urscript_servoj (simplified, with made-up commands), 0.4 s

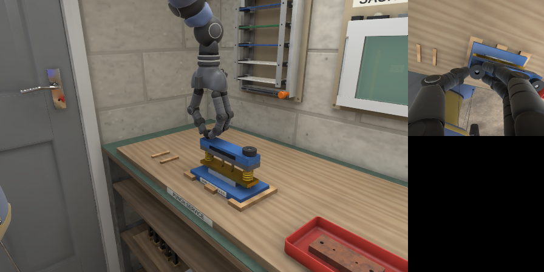R joints 134 1 -123 99 -52 39 -114, 694 148 927, -1 0 -100, 53 -85 -1, 24, tips 0 -24 176, 15 22 177, -15 24 178. Torso joints 465. Camera 450 -556 1170, 29 90 -34, 95 -32 -2
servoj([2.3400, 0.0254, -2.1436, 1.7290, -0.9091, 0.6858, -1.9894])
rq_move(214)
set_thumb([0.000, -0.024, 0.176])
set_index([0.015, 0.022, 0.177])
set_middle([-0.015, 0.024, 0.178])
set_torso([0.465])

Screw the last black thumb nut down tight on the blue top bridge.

servoj([2.2583, 0.0638, -2.0346, 1.7106, -1.0619, 0.6307, -1.2165])
rq_move(239)
set_thumb([0.000, -0.015, 0.173])
set_index([0.015, 0.016, 0.176])
set_middle([-0.015, 0.016, 0.176])
